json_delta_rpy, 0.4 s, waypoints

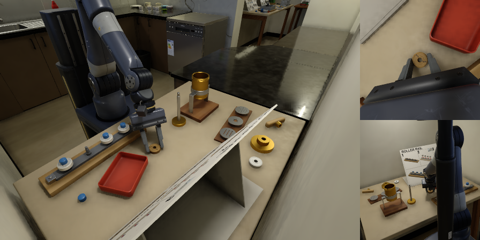R 455 -93 18, 40 -21 -89, -46 -89 0, 39. Base. Camera 816 -394 482, -50 61 -61, 78 63 -1

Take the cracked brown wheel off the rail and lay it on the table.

{"arm": {"position": {"x": 0.1, "y": 0.2, "z": -0.3}, "grip": 0.45}, "base": {"forward": 0.0, "left": 0.1, "turn_left": 0.0}}
